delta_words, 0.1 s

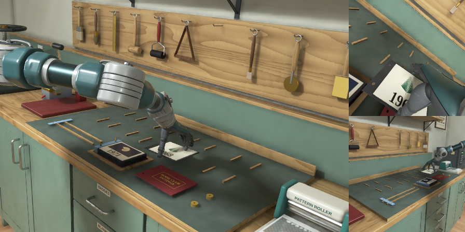R 21 524 1222, -5 100 6, 67 -2 75, 96, tips 12 -12 123, 24 127 113, 3 114 126, -15 127 112, -27 77 109. Base. Camera 612, 2 31 95, 100 -6 0

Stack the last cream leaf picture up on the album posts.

R left 69 up 2 away 20 tipaway 1 tipleft 1t500507502i500500500m500494501r500500500l499499500 B500500500
